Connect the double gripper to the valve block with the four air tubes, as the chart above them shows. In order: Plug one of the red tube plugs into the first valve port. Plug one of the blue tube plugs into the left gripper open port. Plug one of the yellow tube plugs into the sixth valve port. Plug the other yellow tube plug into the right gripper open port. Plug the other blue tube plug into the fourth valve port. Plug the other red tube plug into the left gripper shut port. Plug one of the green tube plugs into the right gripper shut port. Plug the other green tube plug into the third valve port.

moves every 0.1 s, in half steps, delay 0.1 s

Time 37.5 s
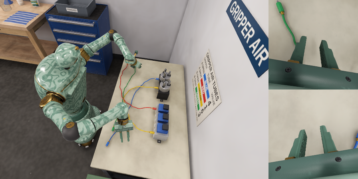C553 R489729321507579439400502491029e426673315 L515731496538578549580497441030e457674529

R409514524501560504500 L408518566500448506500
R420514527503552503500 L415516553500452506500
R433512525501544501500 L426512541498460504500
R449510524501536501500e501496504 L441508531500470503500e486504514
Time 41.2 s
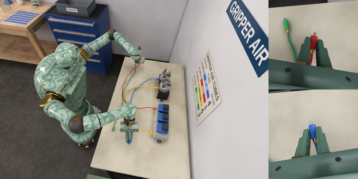C553 R499726319503580439400499494013e432670323 L525728506533579551583501445013e456674531

R570498533500442497500 L567492428500552497500
R564500538500442497500 L558496425500550497500
R560502545500444500500 L550500422499550499500
R554504551500444500500 L543502420499550499500
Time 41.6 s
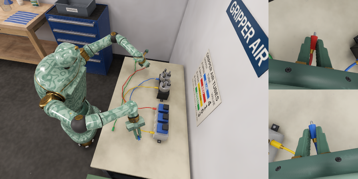C553 R514725326527580446411499455013e434673325 L539727491549579536558501419013e461676524

R550506558501444499500 L536502419499550499500
R544506563501444499500 L530504416499550499500
R542506567501444499500 L526504414497550497500e513508479
R540506570503442500500 L522504413499552499500e513512479
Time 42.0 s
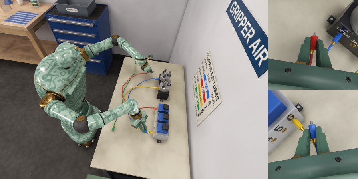C553 R525726338546579461436499423013e436676326 L546728473558580516526500403013e465679518

R535510571503444500500 L517508414499550499500e515518478
R527520566501450499500 L511520425499542499500
R519534557501458499500 L507532441499534499500
R513534543503470500500 L504532455499526499500
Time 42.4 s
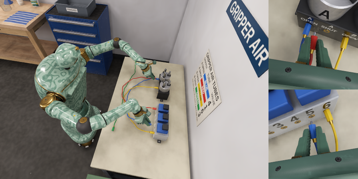C553 R532730352557580481470499405013e438681327 L550731456561579496493500400013e468682513

R509524530503480500500 L502522470499518499500
R502508517501488499500 L499508484
hold
hold
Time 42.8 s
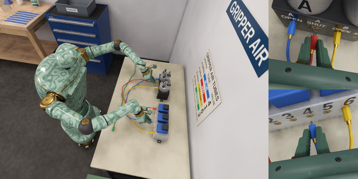C553 R534734357560579489482500402013e439686327 L550735450560579489482500402013e469686511

R497500500
R499500501 L499500501
R506504500 L504504502
R514510500 L513510502
R514508500 L514508500
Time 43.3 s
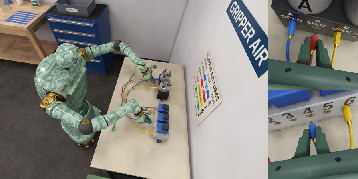C553 R535735357560580489482500402013e439686327 L551736450560579489482500402013e469686510

R511502500 L513502499
R511496497 L511496497
R514498497 L514496497
R520500498 L520498495500500500500
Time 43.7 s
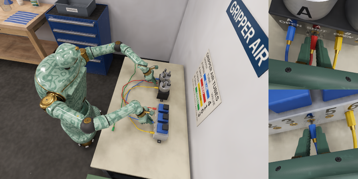C553 R538736356560580490482500402014e441687330 L554737450560579489482500402013e470687508

R524500496 L524498496
R521500496 L521498496
hold
R507500499 L507500499
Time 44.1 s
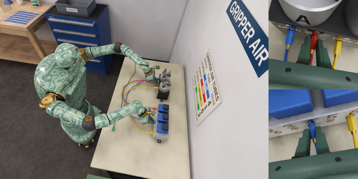C553 R540736356559580489482500402013e443688333 L556737450559580489483500402013e471688505

R503500500 L501500499
R497500500 L499500499
R496500501 L497500500
L496500501
